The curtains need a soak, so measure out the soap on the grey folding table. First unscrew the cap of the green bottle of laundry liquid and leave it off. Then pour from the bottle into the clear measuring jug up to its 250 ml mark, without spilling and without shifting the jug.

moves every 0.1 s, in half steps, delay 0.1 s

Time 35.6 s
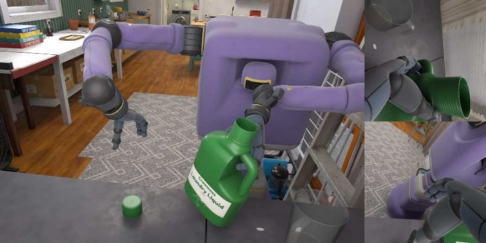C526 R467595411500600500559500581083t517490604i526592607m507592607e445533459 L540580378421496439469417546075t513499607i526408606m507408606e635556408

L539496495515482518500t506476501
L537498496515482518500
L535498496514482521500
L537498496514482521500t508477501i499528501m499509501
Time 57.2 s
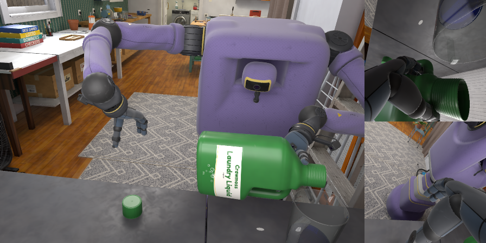C526 R467594412500600500559500581083t517489604i526592607m507592607e445532459 L571592371467488406557418491074t512497607i526408606m507408606e667583425

L495500504492500482500
L498498505491500480500
L499490504493500479500
L499484504493500479500
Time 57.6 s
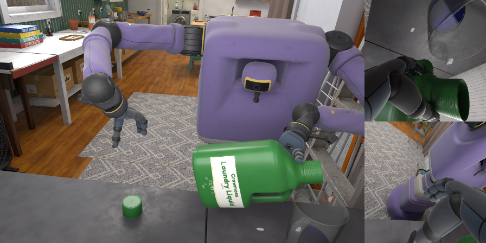C526 R467594412500600500559500581083t517489604i526592607m507592607e445532459 L570592372465488407540408497074t512497607i526408606m507407606e663580422

L499476503493500479500
L499472503493500479500
L497470503491500480500
L497468503491500480500
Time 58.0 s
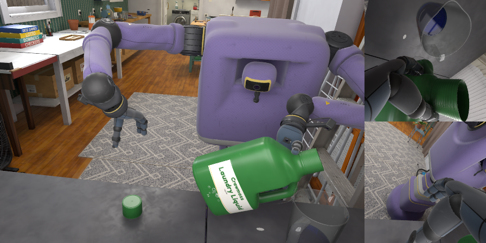C526 R467594412500600500559500581083t517489604i526592607m507592607e445532459 L569587372462489408517402505074t511497607i526408606m507407606e658573416

L489464504491502480500
L480460503491506480500
L475466502491508480500
L475472502491508480500
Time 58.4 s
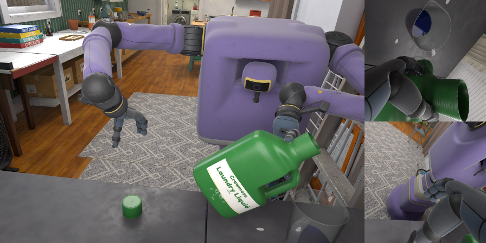C526 R467594412500600500559500581083t517489604i526592607m507592607e445532459 L564579372456490411497401512074t511497607i526408606m507407606e651565412

L473482503491508480500
L473490503491508480500
L473496503489510481500
L472496503489512481500
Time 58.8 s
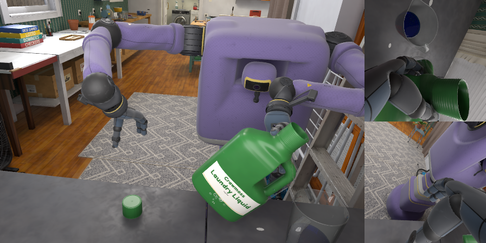C526 R467594412500600500559500581083t517489604i526592607m507592607e445532459 L558577372448492415479404521074t511497607i526408606m507408606e644560409

L472496503489512481500
L470498504489512481500
L469500502487512481500t505471499
L467504503487512481500
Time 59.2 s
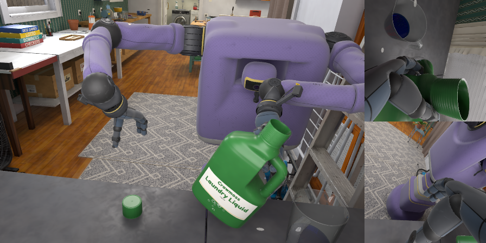C526 R467594412500600500559500581083t517489604i526592607m507592607e445532459 L551577373440494420467411531074t512497607i526408606m507408606e639557408

L467508503487512481500
L467510503485512482500
L467514503485512482500
L467516503485514482500
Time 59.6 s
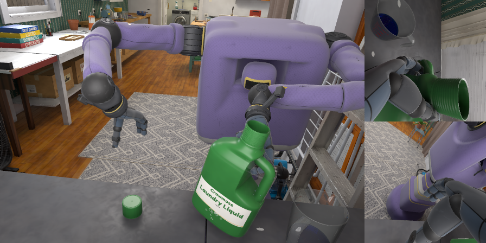C526 R467594412500600500559500581083t517489604i526592607m507592607e445532459 L543579373432496426456422544074t512497607i526408606m507408606e631554408

L467520503483514482500
L467524503483512482500
L472526503487510486500
L478524503490508489500
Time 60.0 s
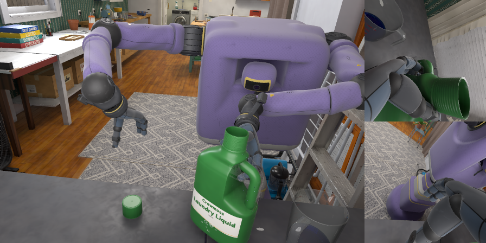C526 R467594412500600500559500581083t517489604i526592607m507592607e445532459 L534585374424498435451436559074t513497607i526408606m507408606e623555410

L486518503491506493500e483514506
L491514503494506494500e494520506
L496512501496504495500e498520505
L501512502e499520504
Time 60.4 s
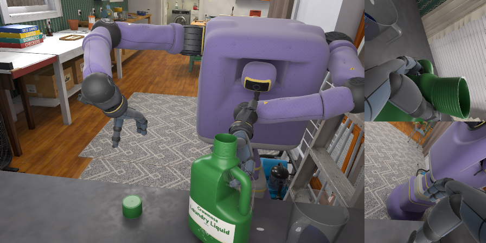C526 R467594412500600500559500581083t517489604i526592607m507592607e445532459 L531589374422499438450441564074t514497607i526408606m507408606e621558411

L503514503e499522504
L503510501498500501500e502520506
L503510501e502518506
L503510503e501516504
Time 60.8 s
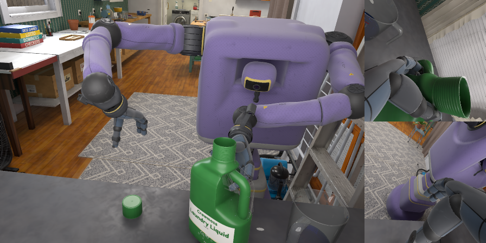C526 R467594412500600500559500581083t517489604i526592607m507592607e445532459 L531591373422499438449442564074t516498607i526408606m507408606e621564412

L501510504500500500500
hold
hold
hold
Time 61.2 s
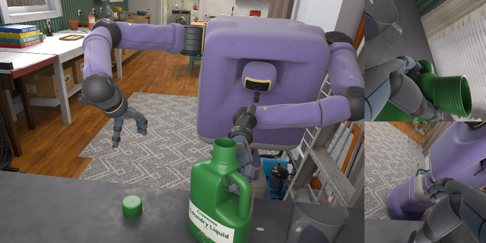C526 R467594412500600500559500581083t517489604i526592607m507592607e445532459 L531592373422499437449443564074t517498607i526409607m507409607e622565413

hold
hold
hold
hold
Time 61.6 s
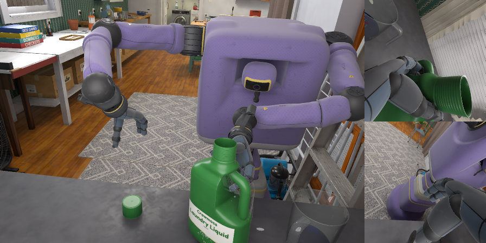C526 R467594412500600500559500581083t517489604i526592607m507592607e445532459 L531592373422499437449443564074t517498607i526409607m507409607e622565412

hold
hold
hold
hold
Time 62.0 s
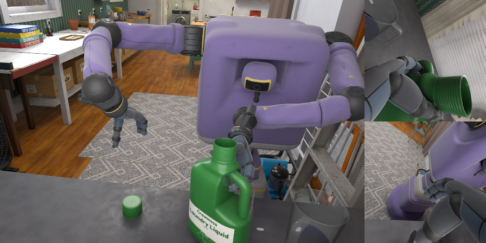C526 R467594412500600500559500581083t517489604i526592607m507592607e445532459 L531592373422499437449443564074t517498607i526409607m507409607e622565412

hold
hold
hold
hold
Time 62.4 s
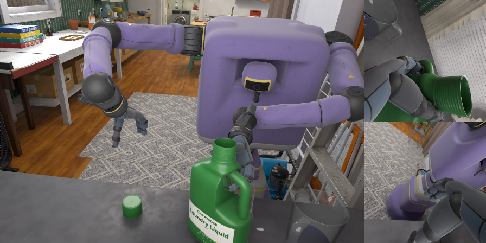C526 R467594412500600500559500581083t517489604i526592607m507592607e445532459 L531592373422499437449443564074t517498607i526409607m507409607e621565413

hold
hold
L502508506502500499500t499483500i500514501m500507501
Lt500498500i500501500m500501500
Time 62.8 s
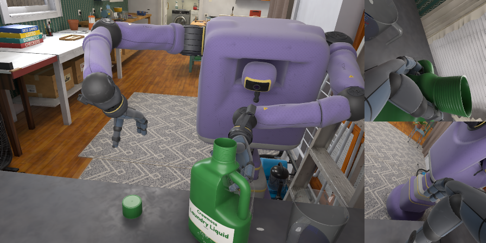C526 R467594412500600500559500581083t517489604i526592607m507592607e445532459 L531592373422499437449443564074t517498607i526409607m507409607e621565413

Lt500502500i500498499m500498499
Lt500503500i500496498m500496498
Lt499508498i500491495m500491495
Lt499519492i500489492m500490493
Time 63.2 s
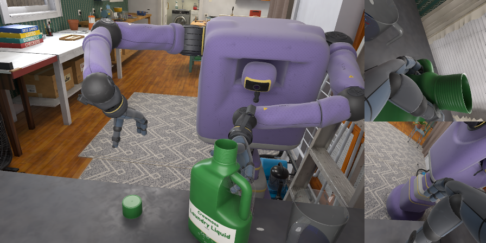C526 R467594412500600500559500581083t517489604i526592607m507592607e445532459 L531592373422500437449443564081t517502607i526405605m507405605e621565413

Lt499517493i500490493m500491493
Lt500512495i500493495m500493495
Li500495497m500499500
L504504501t500502499m500503503
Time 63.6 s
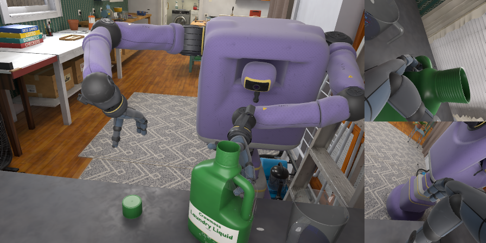C526 R467594412500600500559500581083t517489604i526592607m507592607e445532459 L531593374422500438449442564082t517519600i526395598m507395598e621565413

Lt500501499i500498499m500504504
Lm500504503
hold
L503500501i500498498
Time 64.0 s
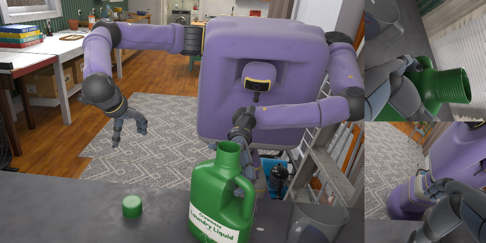C526 R467594412500600500559500581083t517489604i526592607m507592607e445532459 L531593374422500437449442564082t517520599i526396599m507396599e621565413

hold
Li500498499
hold
hold
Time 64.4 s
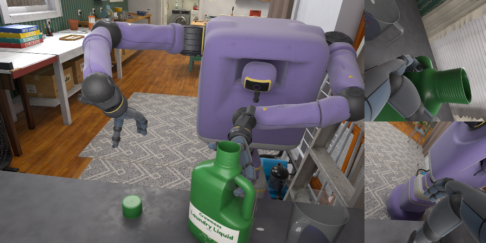C526 R467594412500600500559500581083t517489604i526592607m507592607e445532459 L531593374422500437449442564082t517520599i526396599m507396599e621565413

Li500499500
Li500501500
Li500501501
Li500502501
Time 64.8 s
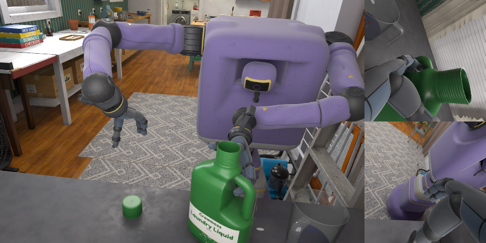C526 R467594412500600500559500581083t517489604i526592607m507592607e445532459 L531593374422500437449443564082t517520599i526397600m507397600e621565413

L501502502i500502501
L501506502m500502501
L506508506m500502501
L514506516m500502501
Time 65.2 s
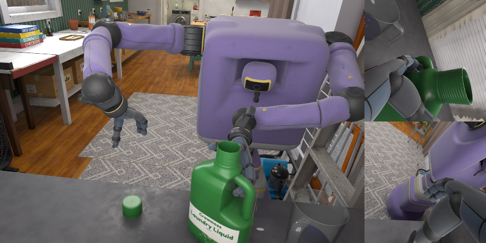C526 R467594412500600500559500581083t517489604i526592607m507592607e445532459 L531593374422500437449443564082t517520599i526398601m507398601e621565413

L526502527
L538502536m500502501
L545500539m500501501
L547496539
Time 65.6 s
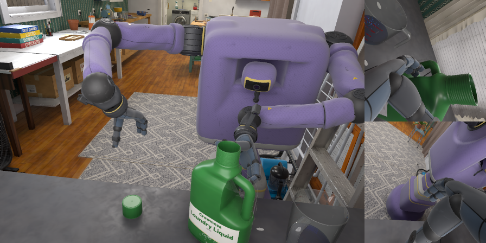C526 R467594412500600500559500581083t517489604i526592607m507592607e445532459 L539594381422500438449442564082t517520599i526400602m507400602e628566412

L555488536m500499500
L568474532
L577462526
L579456521
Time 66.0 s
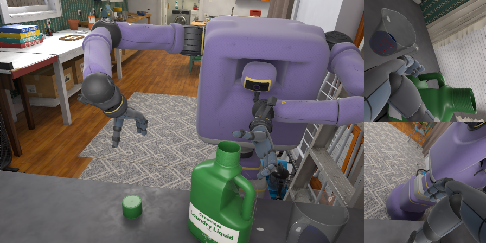C526 R467594412500600500559500581083t517489604i526592607m507592607e445532459 L551589387422500438449442564082t517520599i526399602m507399602e636565411

L572458518498500501500
L553466513
L533480510
L514492504
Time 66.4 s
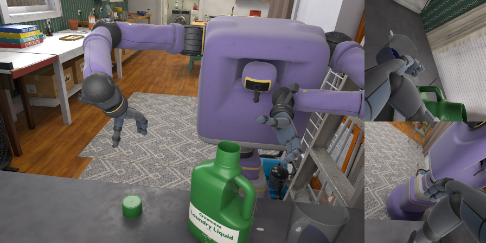C526 R467594412500600500559500581083t517489604i526592607m507592607e445532459 L565581391422500438449442564082t517520599i526399601m507399601e651559410

hold
L503502501
hold
hold
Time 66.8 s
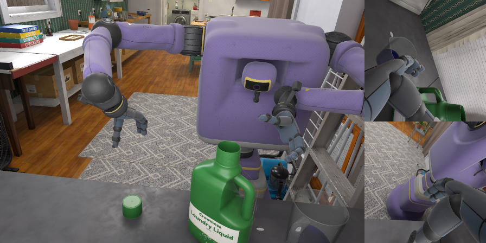C526 R467594412500600500559500581083t517489604i526592607m507592607e445532459 L565580391422500438449442564082t517520599i526399601m507399601e652559410

hold
hold
hold
hold
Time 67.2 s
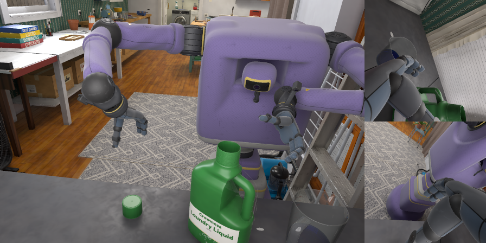C526 R467594412500600500559500581083t517489604i526592607m507592607e445532459 L565580391422500437449442564082t517520599i526399601m507399601e652559410

hold
hold
hold
hold
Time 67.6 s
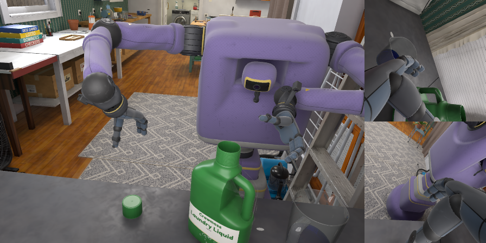C526 R467594412500600500559500581083t517489604i526592607m507592607e445532459 L565580391422500437449442564082t517520599i526399601m507399601e652559410

hold
hold
hold
hold
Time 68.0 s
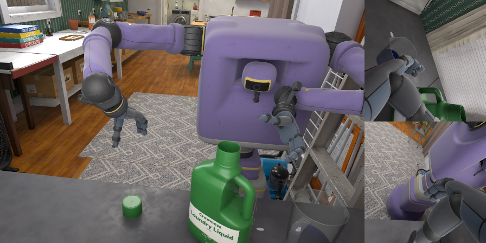C526 R467594412500600500559500581083t517489604i526592607m507592607e445532459 L565580391422500437449442564082t517520599i526399601m507399601e652559410

hold
hold
hold
hold
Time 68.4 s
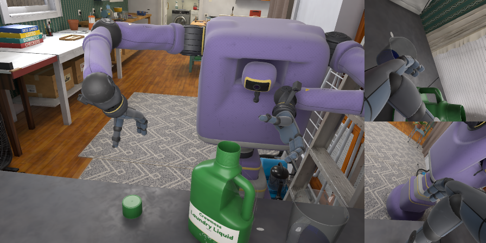C526 R467594412500600500559500581083t517489604i526592607m507592607e445532459 L565580391422500437449442564082t517520599i526399601m507399601e652559410

done
